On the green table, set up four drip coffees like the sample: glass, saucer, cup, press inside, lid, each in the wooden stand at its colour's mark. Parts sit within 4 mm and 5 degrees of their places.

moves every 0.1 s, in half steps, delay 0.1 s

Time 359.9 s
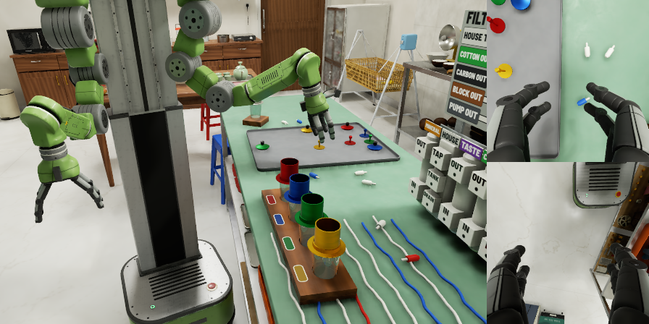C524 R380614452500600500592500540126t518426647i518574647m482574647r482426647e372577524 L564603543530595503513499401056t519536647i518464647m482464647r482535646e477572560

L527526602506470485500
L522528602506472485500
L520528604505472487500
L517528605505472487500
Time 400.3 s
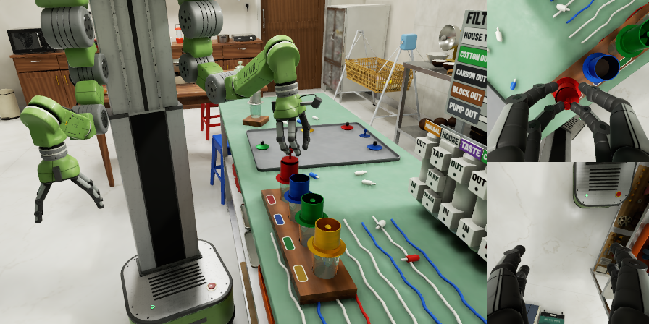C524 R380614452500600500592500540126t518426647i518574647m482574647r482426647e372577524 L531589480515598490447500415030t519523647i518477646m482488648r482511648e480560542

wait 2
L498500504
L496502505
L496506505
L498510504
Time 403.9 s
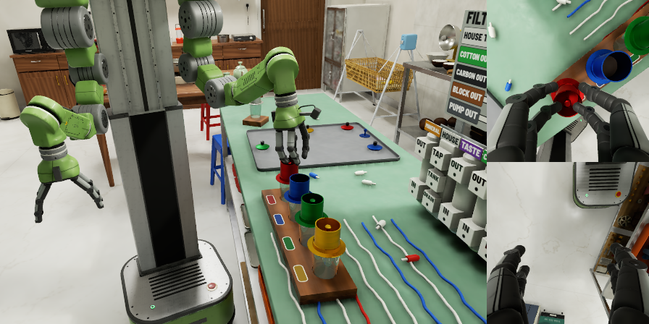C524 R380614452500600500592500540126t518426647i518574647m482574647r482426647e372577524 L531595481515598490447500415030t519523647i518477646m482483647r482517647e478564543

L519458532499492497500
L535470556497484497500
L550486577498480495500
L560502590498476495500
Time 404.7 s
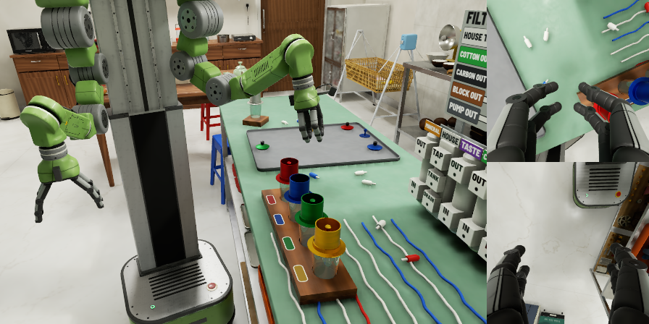C524 R380614452500600500592500540126t518426647i518574647m482574647r482426647e372577524 L550591508523597492471499404030t519523647i518477646m482483647r482518647e479564552

L563512593499474491500
L563514593499474491500
L563514593501476492500
L563514593501476492500
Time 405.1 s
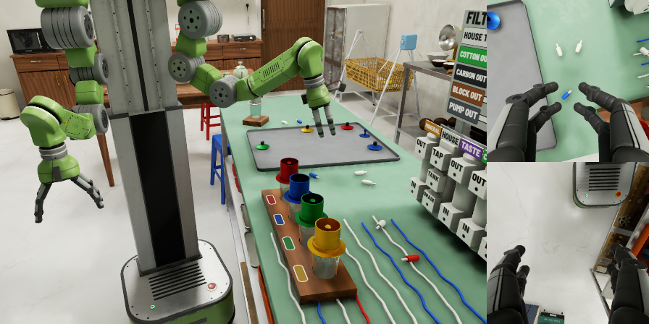C524 R380614452500600500592500540126t518426647i518574647m482574647r482426647e372577524 L563594527528596496489499401030t519523647i518477646m482483647r482518647e481567556

L563514593501476492500
L563514593501478492500
L564512592501480492500
L564512592501480492500
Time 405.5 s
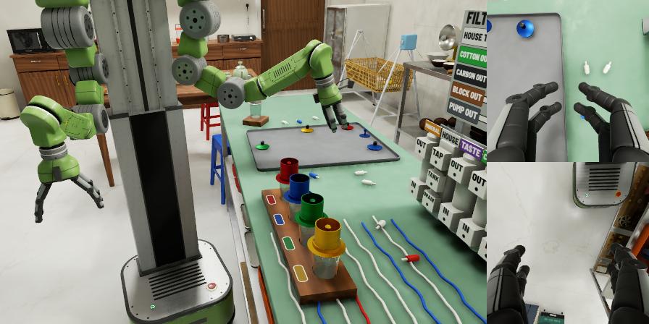C524 R380614452500600500592500540126t518426647i518574647m482574647r482426647e372577524 L575597544532595501503499400030t519523647i518477646m482483647r482518647e486568559

L563512593501480492500
L563514593504482491500
L563512593504484491500
L564512592501486492500
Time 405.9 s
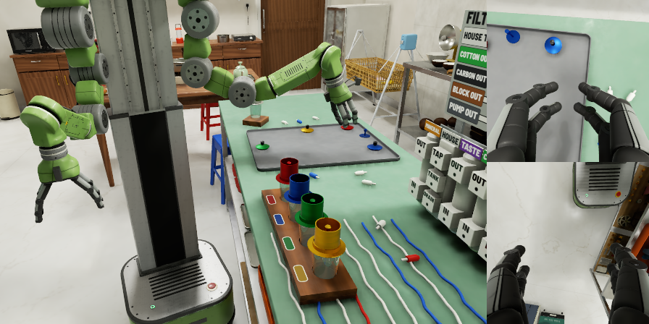C524 R380614452500600500592500540126t518426647i518574647m482574647r482426647e372577524 L589600564536593506517500402030t519523647i518477646m482483647r482518647e494569563

L564512592501486492500
L564512592504486491500
L564512592504488491500
L564512592504490491500
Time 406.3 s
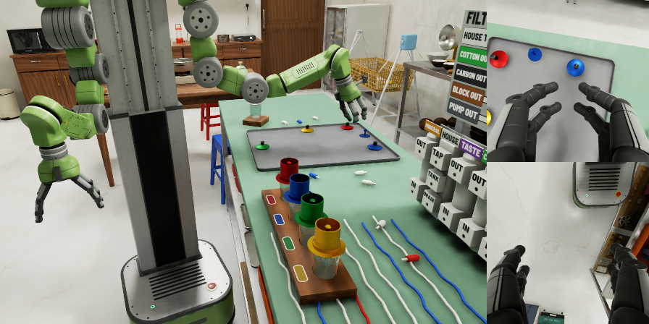C524 R380614452500600500592500540126t518426647i518574647m482574647r482426647e372577524 L604603585540591512529500404030t519523647i518477646m482483647r482518647e504567568

L562512591504490491500
L562512591504490491500
L562510591501492492500
L557508582501494492500
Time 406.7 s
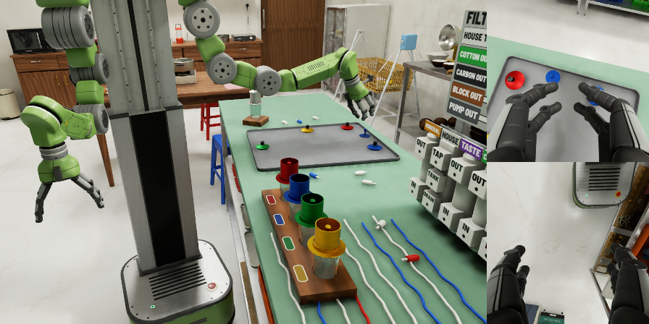C524 R380614452500600500592500540126t518426647i518574647m482574647r482426647e372577524 L618607605543589517535500406030t519523647i518477646m482483647r482518647e515563576

L550508573503494493500
L535506551503496493500
L522500531
L508498512
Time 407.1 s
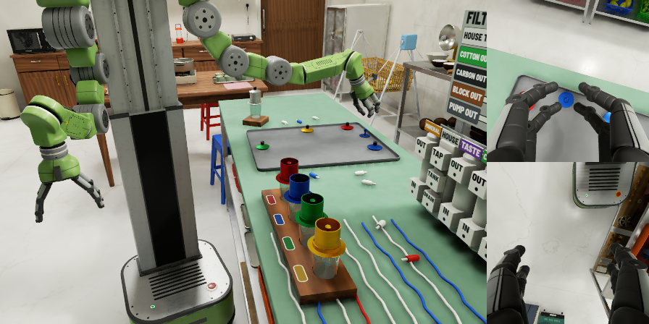C524 R380614452500600500592500540126t518426647i518574647m482574647r482426647e372577524 L628609618546587519539500408030t519523647i518477646m482483647r482518647e525555583

L503496503
hold
hold
hold
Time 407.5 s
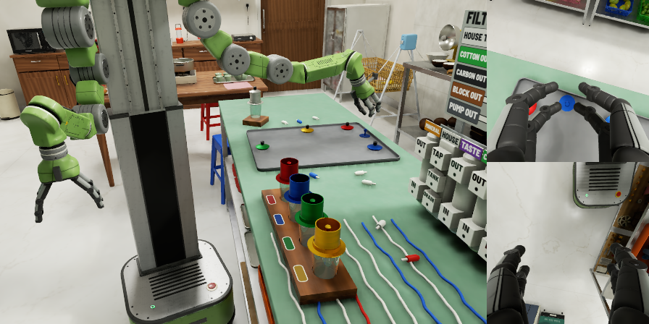C524 R380614452500600500592500540126t518426647i518574647m482574647r482426647e372577524 L629608619546587519539500408030t519523647i518477646m482483647r482518647e526554584

hold
L496498498
hold
L496498498
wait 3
R497504501 L497502501
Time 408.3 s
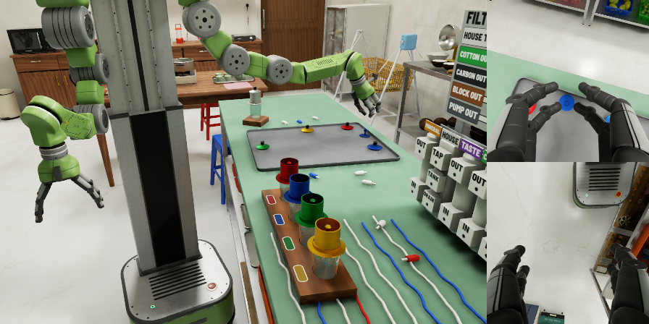C524 R380614452500600500592500540126t518426647i518574647m482574647r482426647e372577524 L628609619546587519539500408030t519523647i518477646m482483647r482518647e526555584

R497518501e500518500 L497514501e501514498
R497532501e500534500 L496530500e501532498
R498540499e500540500 L496538498e501542498
R498534499e500534500 L498532499e503536499
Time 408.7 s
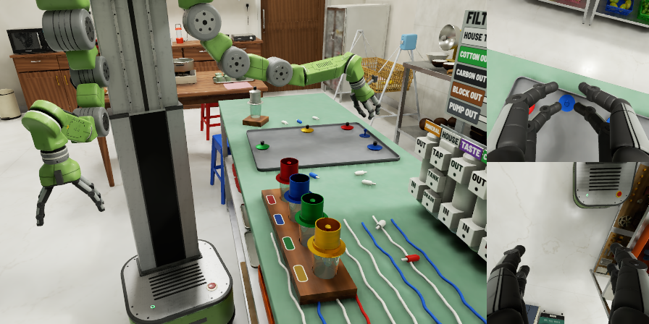C524 R380617452500600500592500540126t518426647i518574647m482574647r482426647e372581524 L628611619546587519539500408030t519523647i518477646m482483647r482518647e525558584

R498520499 L500518500e503520499
hold
L497496501
hold
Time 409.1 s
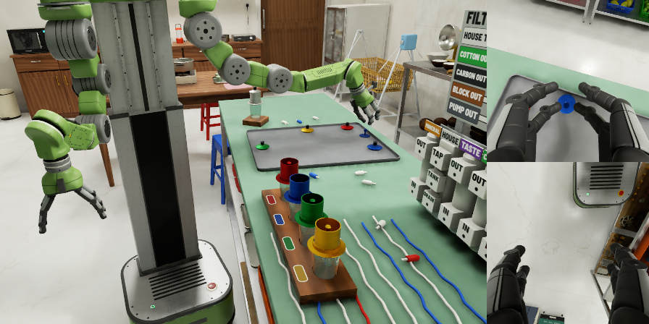C524 R380623452500600500592500540126t518426647i518574647m482574647r482426647e372586524 L629617619546586519539500408030t519523647i518477646m482483647r482518647e526563584

R497500501
hold
L497498501500498500500
hold
hold
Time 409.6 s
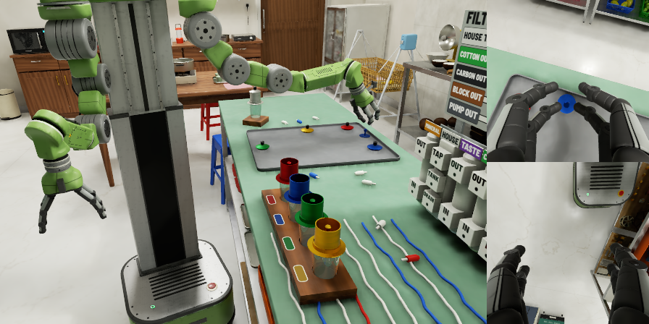C524 R380623452500600500592500540126t518426647i518574647m482574647r482426647e372586524 L628617619546587520539500408030t519523647i518477646m482483647r482518647e526563584

hold
L497498501500498500500
hold
hold
hold
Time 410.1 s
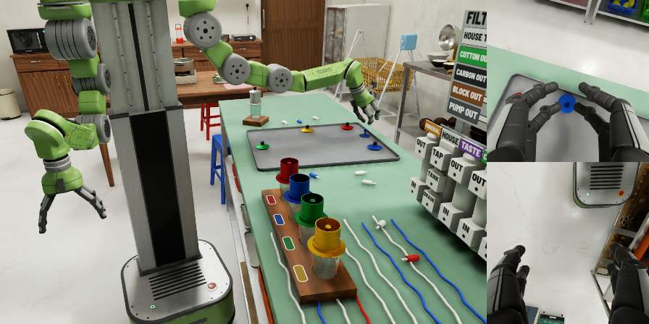C524 R380623452500600500592500540126t518426647i518574647m482574647r482426647e372586524 L628617619546587520540500408030t519523647i518477646m482483647r482518647e526563584

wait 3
L497506501m500495500r500505500
L497516501
L497528501m500495500
L497534501
L497532501
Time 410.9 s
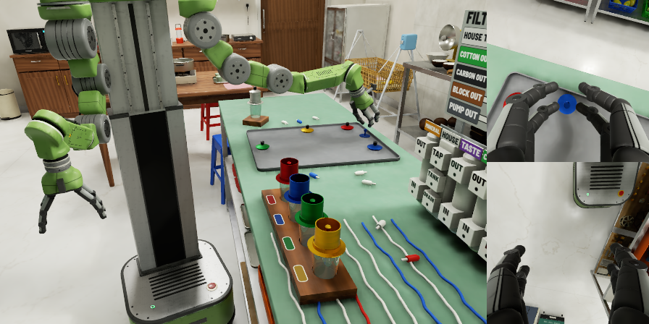C524 R380623452500600500592500540126t518426647i518574647m482574647r482426647e372586524 L628620619546587520540500408030t519523647i518477646m482478647r482522647e526563584

L497520501
L497510501
hold
hold
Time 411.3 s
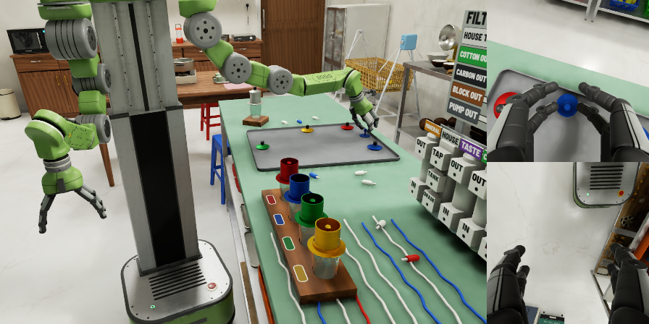C524 R380623452500600500592500540126t518426647i518574647m482574647r482426647e372586524 L628626619546587520540500408030t519523647i518477646m482477647r482523647e526564584

hold
Lm500509501r500491501
hold
Lm500510500r500490500
Lm500510499r500491499
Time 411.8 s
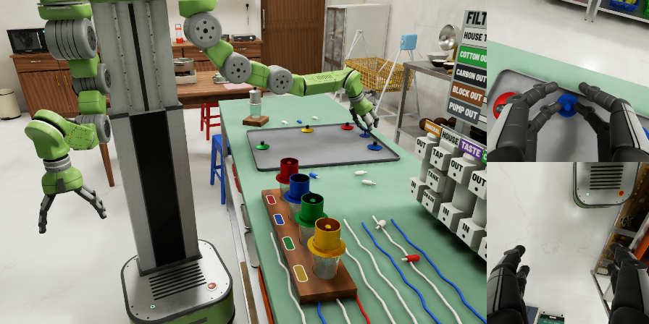C524 R380623452500600500592500540126t518426647i518574647m482574647r482426647e372586524 L628626619546587520540500408030t519524647i518477646m482482648r482517648e526564584

hold
Lm500509498r500492498
Lm500513496r500487497
Lm500515495r500486496
Lm500517493r500484494
Lr500482492
Lm500518492
hold
L496496498
L496486498
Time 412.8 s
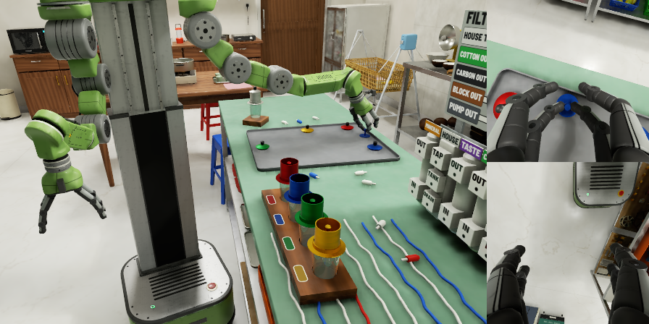C524 R380623452500600500592500540126t518426647i518574647m482574647r482426647e372586524 L628626619546587520540500408030t519523647i518477646m482488648r482512648e526564584

L496470498
L494450493500502500500
L487440479500504500500
L472448454500506500500
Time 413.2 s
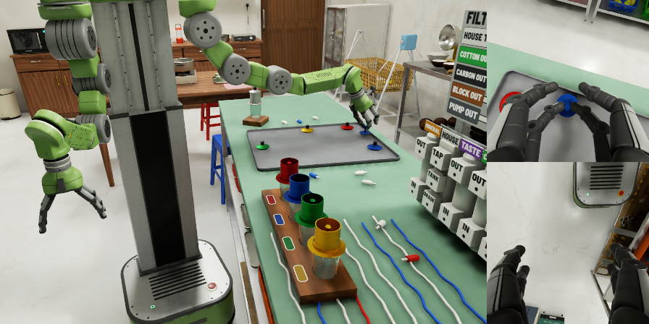C524 R380623452500600500592500540126t518426647i518574647m482574647r482426647e372586524 L628620618546587520540500408030t519523647i518477646m482488648r482512648e525564583

L458460430500510500500
L449472414500512500500
L445476408500514500500
L443480407499516502500
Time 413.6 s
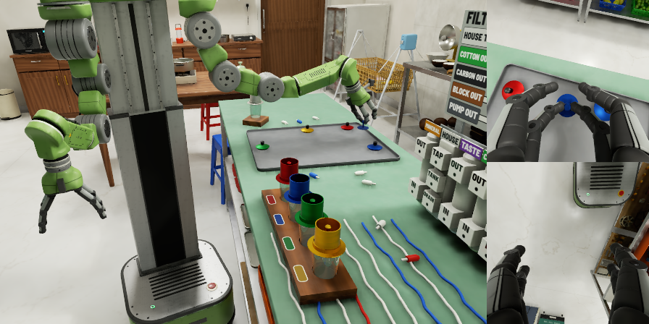C524 R380623452500600500592500540126t518426647i518574647m482574647r482426647e372586524 L620612606548586517534500406030t519523647i518477646m482488648r482512648e516570577

L444478405499516502500
L444478405499516502500
L444480405499518502500
L442480404499518502500
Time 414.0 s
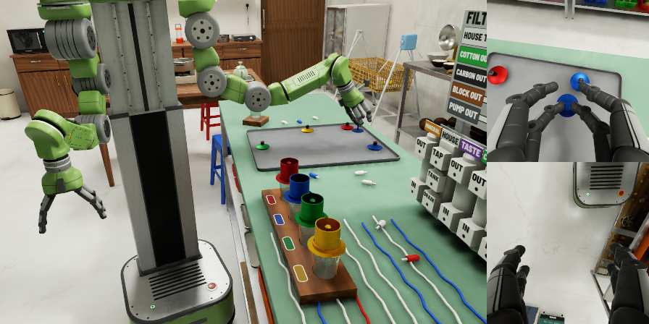C524 R380623452500600500592500540126t518426647i518574647m482574647r482426647e372586524 L609607586549586512523500403030t519523647i518477646m482488648r482512648e505576569

L442478404499520502500
L444478405499520502500
L444478405499522502500
L444480405499522502500
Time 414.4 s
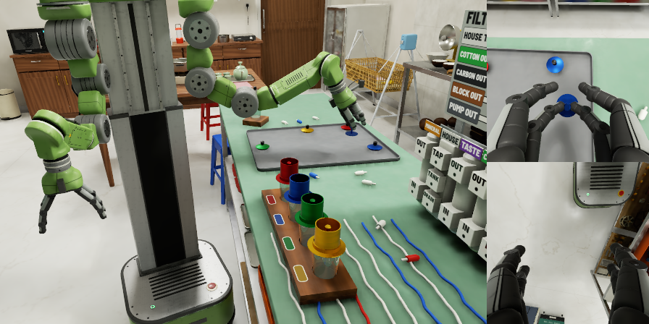C524 R380623452500600500592500540126t518426647i518574647m482574647r482426647e372586524 L597603566550586506510501401030t519523647i518477646m482488648r482512648e495579564

L444480405497522501500
L444478405497524501500
L444478405500526500500
L444478405500526500500
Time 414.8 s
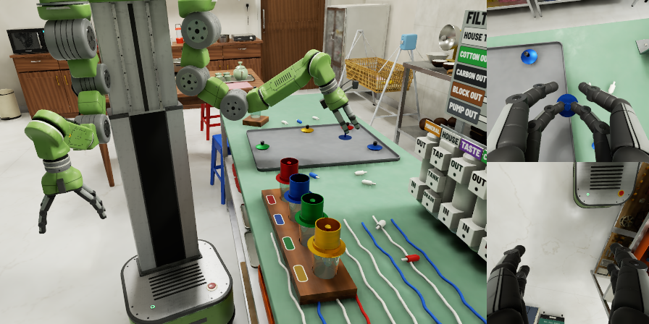C524 R380623452500600500592500540126t518426647i518574647m482574647r482426647e372586524 L586599546550586497494500400030t519523647i518477646m482488648r482512648e487579560

L442480406499526502500
L442478406499526502500
L444478405499528502500
L446480406497528501500
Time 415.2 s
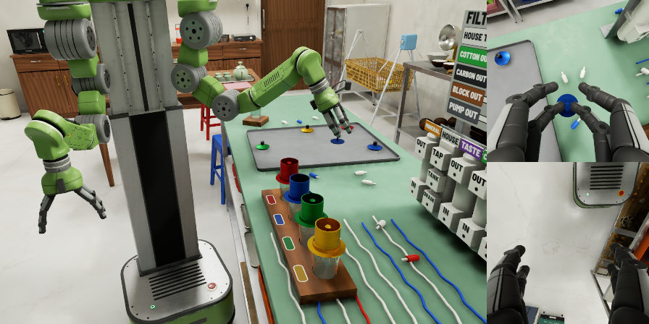C524 R380623452500600500592500540126t518426647i518574647m482574647r482426647e372586524 L574594526549586489476501403030t519523647i518477646m482488648r482512648e481579557

L446478406497528501500
L443478407499528502500
L443478407499528502500
L445478408498528499500
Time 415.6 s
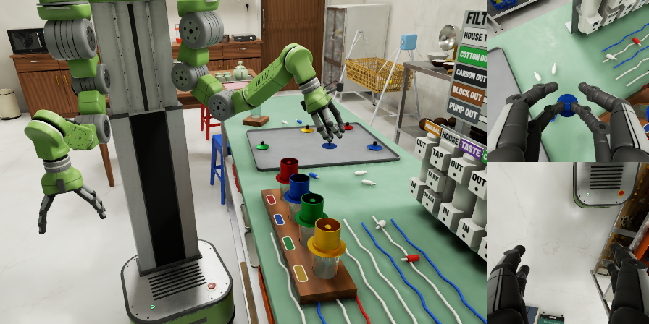C524 R380623452500600500592500540126t518426647i518574647m482574647r482426647e372586524 L563590506545587479458501409030t519523647i518477646m482488648r482512648e479577554

L445478408498528499500
L445478408497528501500
L445478408499528502500
L446478406499528502500
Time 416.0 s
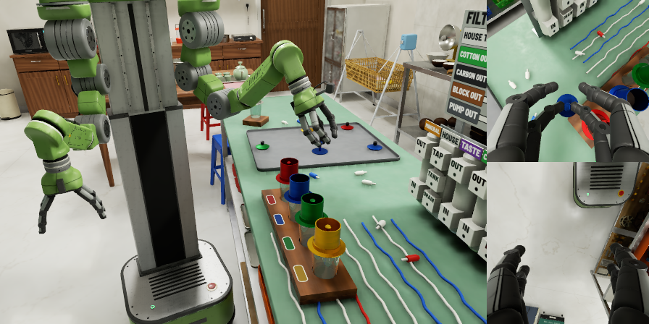C524 R380623452500600500592500540126t518426647i518574647m482574647r482426647e372586524 L552586486541587471441501419030t519523647i518477646m482488648r482512648e479575548

L446480406498526499500
L445484408498524499500
L447492413497522501500
L458506428497518501500
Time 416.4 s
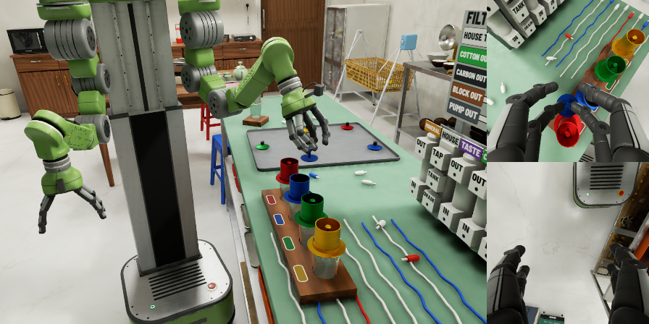C524 R380623452500600500592500540126t518426647i518574647m482574647r482426647e372586524 L540582466535587464427501432030t519523647i518477646m482488648r482512648e481572540

L468522448497514501500
L480528470498510499500
L492524488
L498514499
